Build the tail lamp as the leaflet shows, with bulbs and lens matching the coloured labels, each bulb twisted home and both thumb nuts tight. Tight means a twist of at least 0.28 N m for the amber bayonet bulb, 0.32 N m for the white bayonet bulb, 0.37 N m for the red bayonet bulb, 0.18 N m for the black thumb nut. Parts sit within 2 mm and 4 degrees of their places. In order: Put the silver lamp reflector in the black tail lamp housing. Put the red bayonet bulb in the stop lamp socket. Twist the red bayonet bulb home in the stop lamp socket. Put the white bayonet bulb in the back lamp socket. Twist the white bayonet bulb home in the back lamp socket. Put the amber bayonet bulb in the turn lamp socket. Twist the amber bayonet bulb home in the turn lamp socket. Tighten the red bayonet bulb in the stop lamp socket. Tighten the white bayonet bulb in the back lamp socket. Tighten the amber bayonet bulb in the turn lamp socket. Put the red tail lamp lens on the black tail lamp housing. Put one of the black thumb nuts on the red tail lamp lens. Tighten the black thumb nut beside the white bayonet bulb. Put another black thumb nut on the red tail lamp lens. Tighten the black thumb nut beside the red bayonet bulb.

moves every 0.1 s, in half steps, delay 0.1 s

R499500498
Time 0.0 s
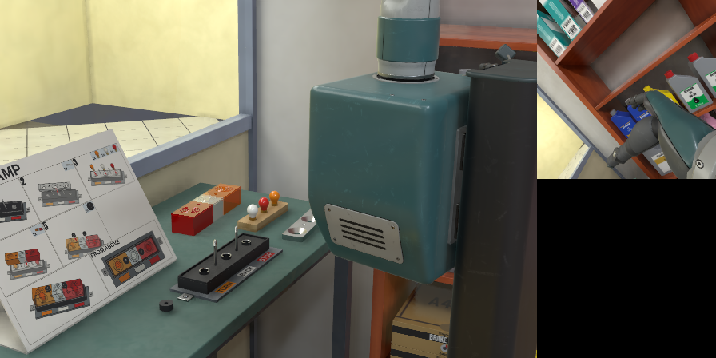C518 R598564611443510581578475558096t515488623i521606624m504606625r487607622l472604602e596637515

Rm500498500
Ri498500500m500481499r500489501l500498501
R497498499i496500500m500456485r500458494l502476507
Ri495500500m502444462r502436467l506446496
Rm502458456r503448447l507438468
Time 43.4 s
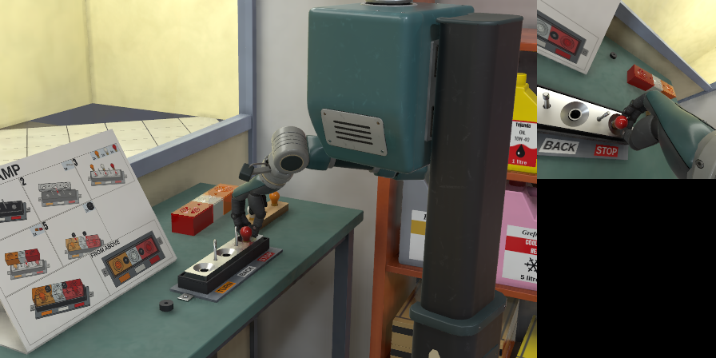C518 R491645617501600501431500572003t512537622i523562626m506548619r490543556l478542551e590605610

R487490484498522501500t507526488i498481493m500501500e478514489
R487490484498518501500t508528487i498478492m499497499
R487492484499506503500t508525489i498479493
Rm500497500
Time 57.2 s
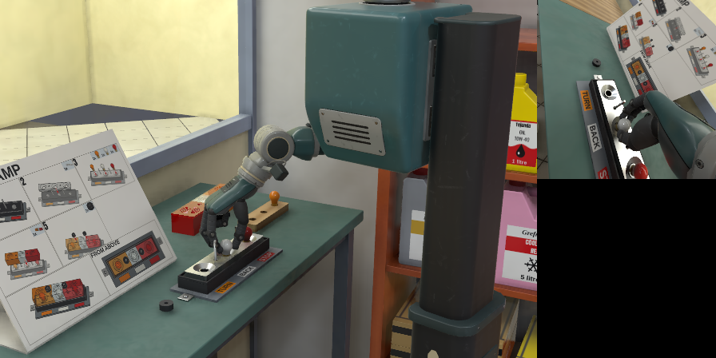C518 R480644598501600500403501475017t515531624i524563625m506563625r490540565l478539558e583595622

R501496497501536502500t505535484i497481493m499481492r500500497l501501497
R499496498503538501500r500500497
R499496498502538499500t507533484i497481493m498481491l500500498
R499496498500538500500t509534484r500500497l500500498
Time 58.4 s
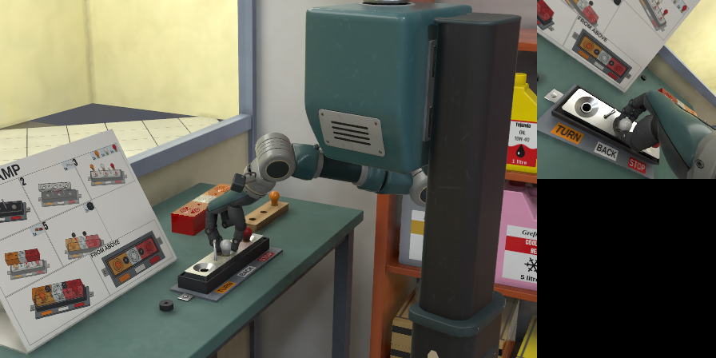C518 R480645597500600499416500554012t508533623i525560625m504562625r490542556l478542551e581611603

R500494500502534499500
R500494500502534499500
R498494496502534499500t517534483i495482492r500501500
R500492496502532499500
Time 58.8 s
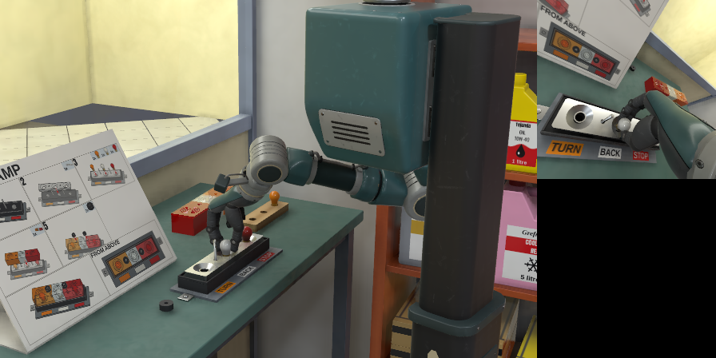C518 R480645598500600499432500573012t508534623i526560625m509562625r490543556l478542551e577615596

R500492496502520499500t520534483m496481490
hold
Rt521534482i495481491
hold
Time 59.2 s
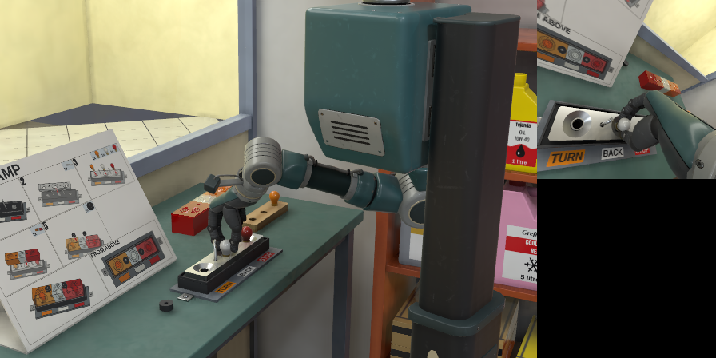C518 R480645598500600500441500580012t508534623i526560625m510562625r490543556l478542551e575618592

R501498497500500500500t522534482m495480489
hold
R500498496
Ri494479490
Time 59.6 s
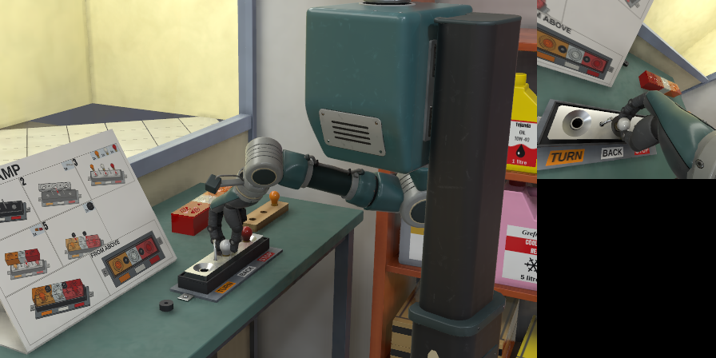C518 R480645598500600500440500580012t509534623i526560625m510562625r490543556l478542551e575617592

R499500498500500500500
hold
R497500495i488479489
hold
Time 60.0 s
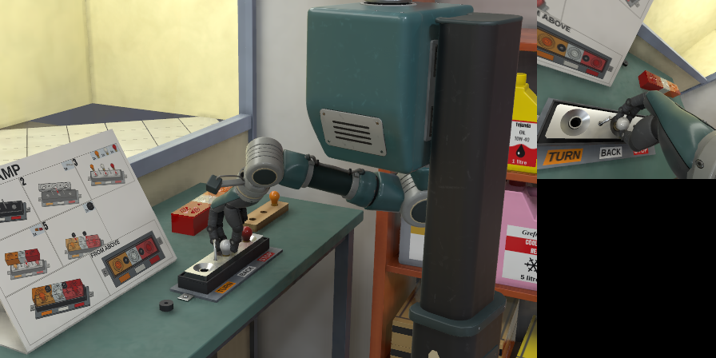C518 R481645598500600501440500580010t511534623i532558624m509559624r490543556l478542551e575617592

Rt517534483m496483491
R496496493498498501500t510517494i494490496m498492496
R495494491498492501500t501500500i501499500m501500500
R494492492498490501500t501499500i502500500m500501500
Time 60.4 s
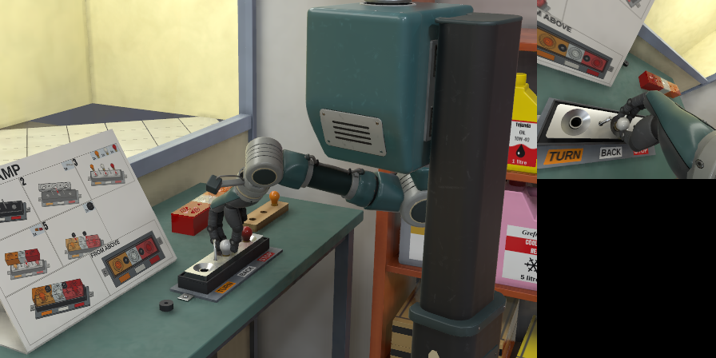C518 R481645598501600501439500579012t510533623i529560625m509560624r490543556l478542551e575617592

R495492491498490501500t501499500m501501500
R495492491498492501500t501499499i502501499m500501499
R498496492500494500500t502499500i501504500m500502499r500499501l500500501
R499498494500496500500t504493500i499510500m498507499r500498504l500499501
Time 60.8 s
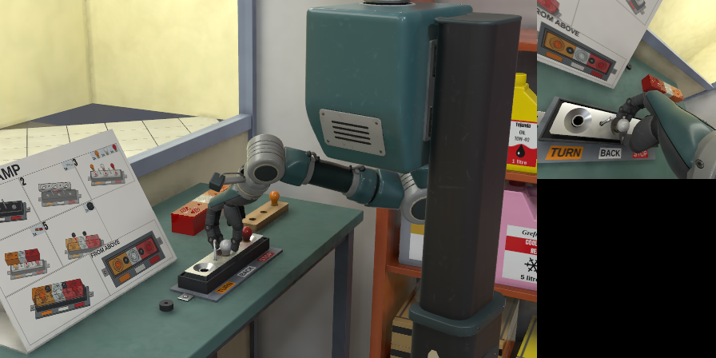C518 R480644598500600500434500575019t509528623i532560624m510564625r490543556l478542551e575617594

Rt506492501i495510501m498509499r500499504l501498505
Rt505494501m498508500r500499503l500499503
Rt502498501i495503501m498502501r500497504l500499503
Ri496501500r500498504l501498503
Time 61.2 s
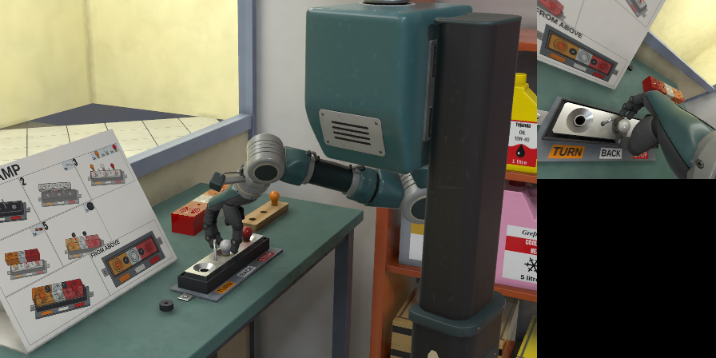C518 R480644597500600500433500574036t515521624i527570625m508574625r490541560l478540555e575616594

hold
Rt500501500r500500502l501499502
R502500499r500500502l500500501
hold
Rr500501501l500501501
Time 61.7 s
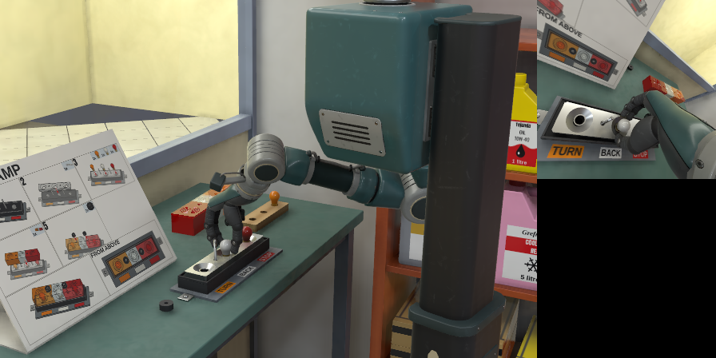C518 R480644597500600500433500574035t515522624i524571625m506572625r490539565l479538558e576616594

R501498497r500501501
Rl500501501
R501500497500490500500i500501500
R501502497500454500500t500506499i500499500m500497499r500500499
R501502497500420500500t500501500m500499500r499500500
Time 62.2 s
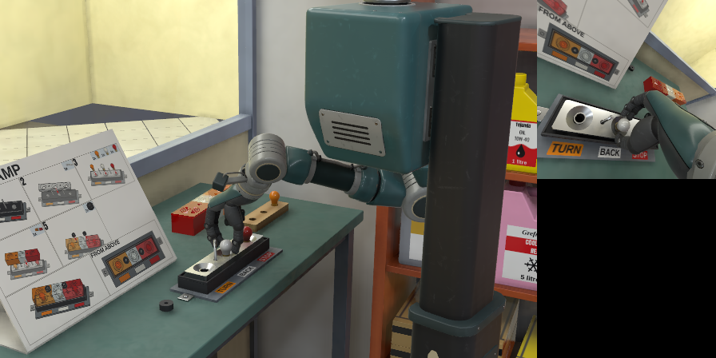C518 R480644597501600500427501569034t515522624i524571625m506572625r490540566l479539559e577616595

R502500499498404501500t500506499i500497500m500497499r500500499
R501498497498400501500t500498500i500500501m500500501r500500501
R499498498498400501500
R500498500498410501500i500501500
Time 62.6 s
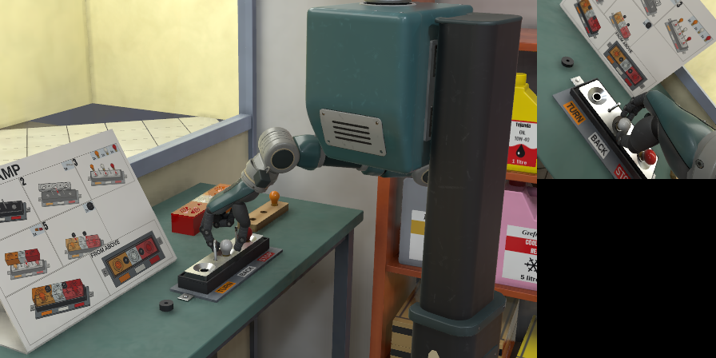C518 R480644597501600501400501505029t515526624i524570626m506570625r490540566l479539559e584604613

R500496500497446504500
hold
hold
hold
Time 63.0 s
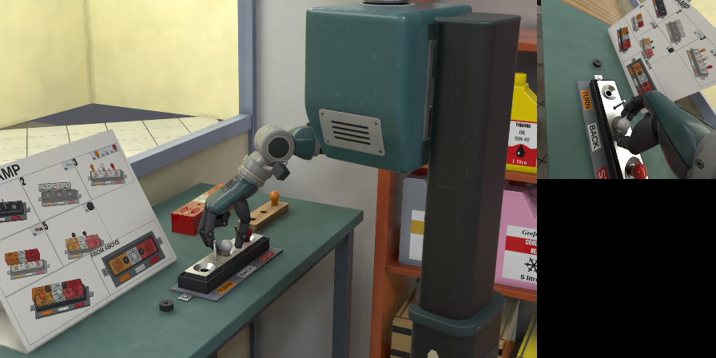C518 R480644598500600500404500472032t515523624i524570625m507570626r490540566l479539559e583595622

hold
Rm500498499
R499500498t500505500i500494500m500493499
R499502498t500511500i500488500m500487499
Rt500511500i500488500m500489500
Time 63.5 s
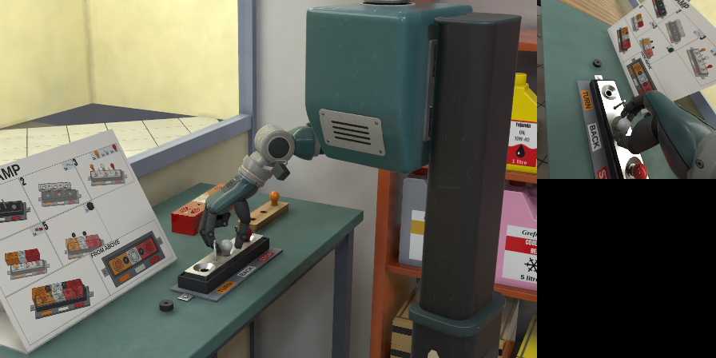C518 R480644598500600500404499472026t515525624i524568625m507566625r490540566l479539559e583595622

Rt500509500i500494500m500501500
R501500497501502497500t501511496i498494497m499495496r500500498l500500499
R501500497501506497500t503526489i497488494m499488493r500500497l500500497
R501498497500516500500t503527488i497485494m499485493l501500497
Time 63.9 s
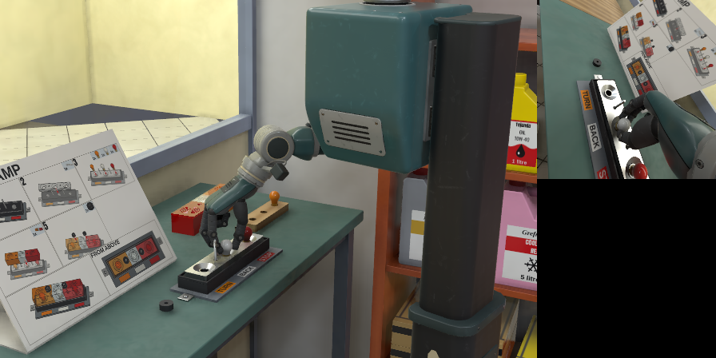C518 R480644598501600500404501473017t515531624i524563626m506563625r490540565l478539559e582595622

R501496497501528502500t503523491i498487496m500487495r500500497
R499496498501536502500t504526490i498485495m499485494r500500497l501501498
R499496498502538499500t506529487i497484494m499483493l501501498
R499496498502538499500t508533485i496482493m499481492r500500497l500500498
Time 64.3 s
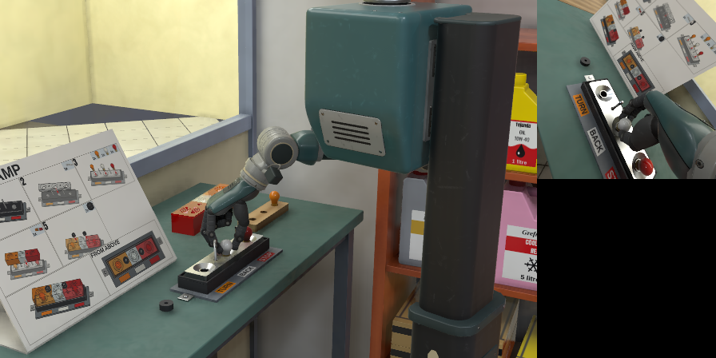C518 R480645597500600499400500494015t512532623i525561625m506562625r490540562l479540556e584598618

R499496498502540499500t509534484m500481491r500500497l500500498
R499496498503540501500t511534484i496482493l500500498
R499494498503540501500m497480490r500501497l500501498
R501494497500540500500t514534483l500501498e490524472
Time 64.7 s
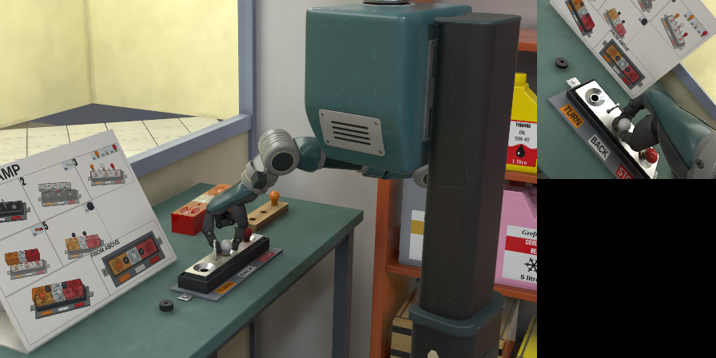C518 R480645598500600500403500523013t509533623i525560625m510562625r490540559l479540553e584604612

R501494497500538500500
R500494500502528499500t518533484r499501499l500501499
R500494500502518499500
R499492498502512499500t518533484i495481492m502484491r500501499
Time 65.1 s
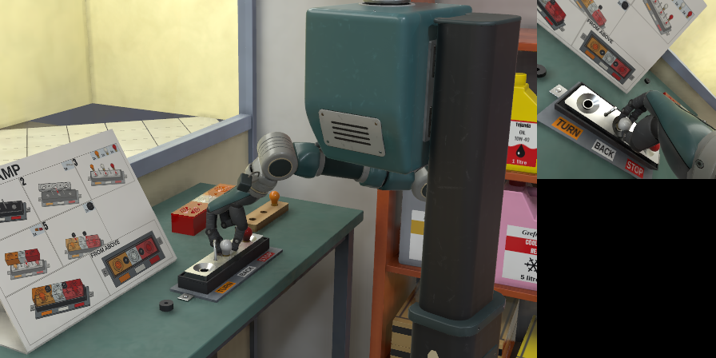C518 R480645598500600499411500545010t507535622i525560625m504559625r490541557l478541551e582609606

R499492498502512499500
R498492496502512499500t519533484i494481491r500502499
R498492492500512500500
R497492490500512500500
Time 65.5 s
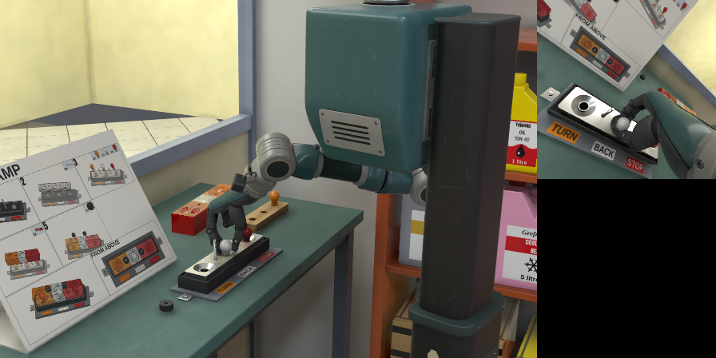C518 R480645599500600500415500552011t510534623i523562626m509559625r490543556l478542551e581611603

R497492490500510500500t517533483m496484491
R497492490500510500500
R496492488501510502500
R494492488501510502500i500477490m500496498
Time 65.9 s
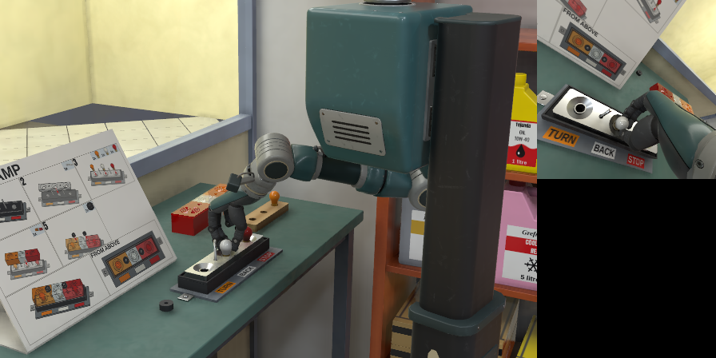C518 R481645599501600500420501559007t512535623i520562625m505551621r490543556l478542551e580612601

R493492486500512500500t516533483m500499500
R490492485498520501500i499476489m500506504
R489492483498526501500t505531485i496481492m500498499
R488492481499530503500
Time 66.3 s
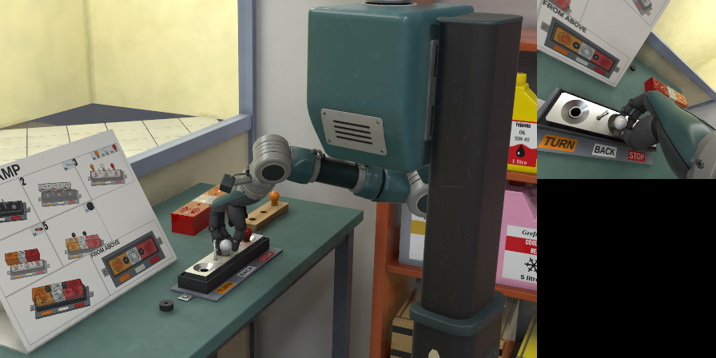C518 R482645600501600500428500570005t514535623i527562625m505550621r490543556l478542551e579614598

R489492483499528503500
R490492485498518501500t509528487i496482493m500498499
Rt509526488i497483493
Rt510525489i497484494m500499499
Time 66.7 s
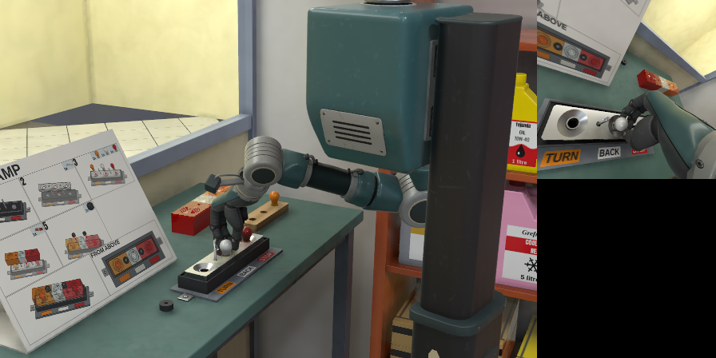C518 R481645599502600501441500581003t508537622i524561625m506549620r490544557l478542551e574618592

Rt510524490
R500500496500500500500t510523490i497485494
hold
R498498496t509527489i497480493m500494499
hold
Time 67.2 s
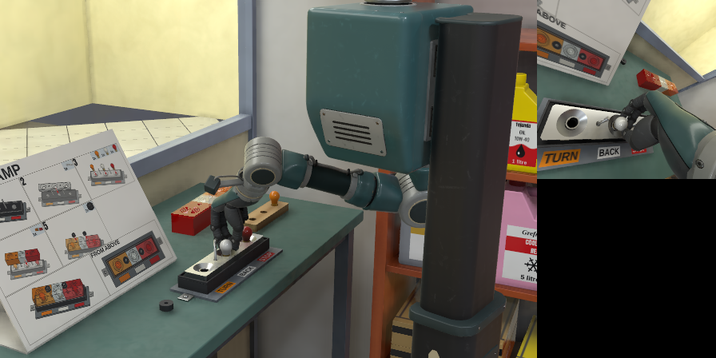C518 R481645599502600502442500581003t509537622i524561625m506549620r490543556l478542551e574618592

R501500497500500500500 B500500500
R501500497t509529488i495480493m499494498
hold
Ri494480493m498493497
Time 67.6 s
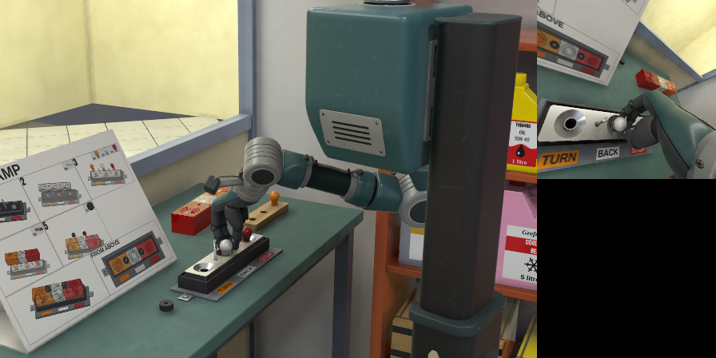C518 R481645600502600502442499581001t509538622i526559626m507548621r490543556l478542551e574617592

R501500497500500500500t510528487i495480492m498493496
Ri496479492
hold
Rt508522488i495484493
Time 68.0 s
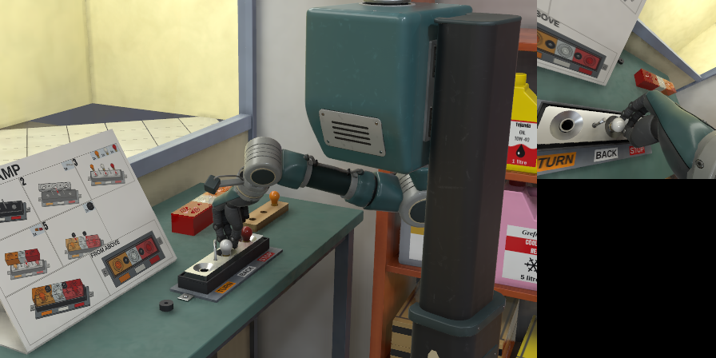C518 R482645601502600503443499582000t510543622i525555625m504550622r490543556l478542551e575617592

R501498484t503511493
Rt502503498
Rt503503498m500499500
Rt503503497i498484494
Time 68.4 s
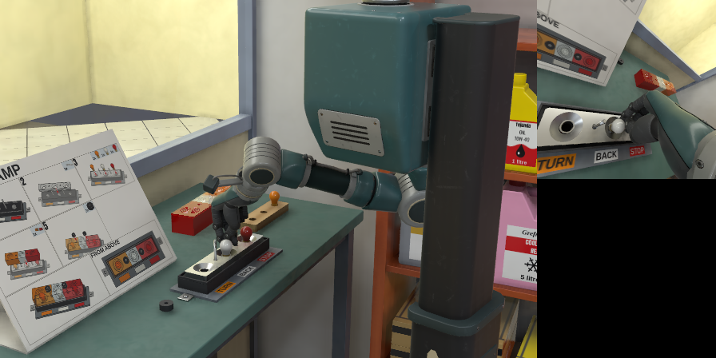C518 R481645601502600503443499582000t515558614i523554626m504543619r490543556l478542551e574617592

hold
R497498481496492502500t502496500i499490497m501504502r500499501l500500501
R491494471495484503500t499479506i499503500m501518505r500498504l500499503
R493494470495482503500t498465508i499515501m500526506r500499506l500499505
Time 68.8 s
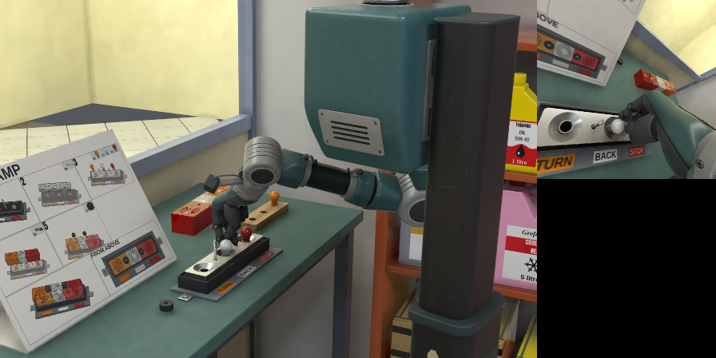C518 R481645601501600503442499581000t516557614i526554626m504543619r490543556l478542551e575617593

R497498477496484500500t498463509i501515500r500498508l501498507
R502506483496488497500t498458511i499516499m501518503
R509516486498492496500t499459510i499507499l501499503
Rt499458510r500500502l500500501
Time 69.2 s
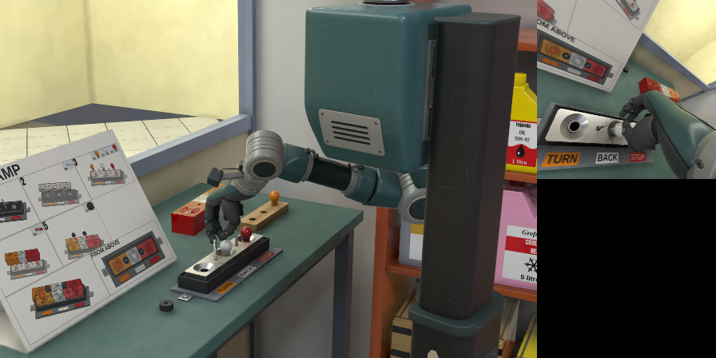C518 R479641599498600501434498576009t517545614i526570627m505569625r490540564l479540558e575616594

R511520487497496495500t499460509i499499500m501501500l500500501
Rt499459508
Rt499459507m500499500
Rt499459507m500499500
